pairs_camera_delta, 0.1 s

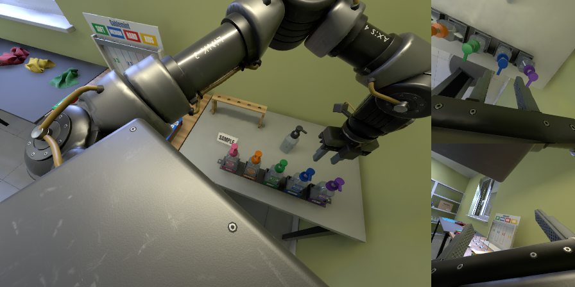R -56 143 439, -53 -85 -4, 83 -51 -23, 110. L 338 46 499, 0 55 83, 98 16 -10, 42. Base. Head 43 56. Camera 708, 0 -55 -83

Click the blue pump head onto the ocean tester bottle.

done
